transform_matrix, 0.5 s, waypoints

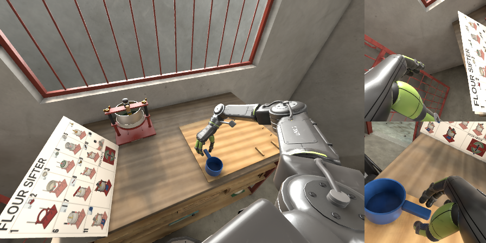R 398 -351 54, -35 11 -93, 13 99 7, 34, tips 15 22 124, 24 71 126, 6 72 125, -10 40 66, -22 39 59. L 375 344 416, 1 0 -100, -98 -17 -1, 96, tips 15 12 123, 21 -106 124, 4 -106 125, -13 -107 122, -28 -104 102. Base. Head -29 42. Camera 96 -41 640, 65 -36 -67, -49 -87 0
right matrix: -0.929 0.130 -0.346 0.398 0.096 0.989 0.112 -0.351 0.357 0.071 -0.932 0.054; gripper: 0.034; thumb: 0.015 0.022 0.124; index: 0.024 0.071 0.126; middle: 0.006 0.072 0.125; ring: -0.010 0.040 0.066; little: -0.022 0.039 0.059
left matrix: 0.175 -0.985 0.012 0.375 -0.985 -0.175 -0.002 0.344 0.004 -0.011 -1.000 0.416; gripper: 0.096; thumb: 0.015 0.012 0.123; index: 0.021 -0.106 0.124; middle: 0.004 -0.106 0.125; ring: -0.013 -0.107 0.122; little: -0.028 -0.104 0.102
base: 0.000 0.000 0.000
head: -0.510 0.732

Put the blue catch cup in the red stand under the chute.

right matrix: -0.929 0.130 -0.346 0.397 0.096 0.989 0.112 -0.352 0.356 0.071 -0.932 0.054; gripper: 0.019; thumb: 0.015 0.029 0.124; index: 0.024 0.059 0.125; middle: 0.006 0.063 0.125; ring: -0.010 0.041 0.065
left matrix: 0.175 -0.985 0.012 0.375 -0.985 -0.175 -0.001 0.344 0.003 -0.011 -1.000 0.416
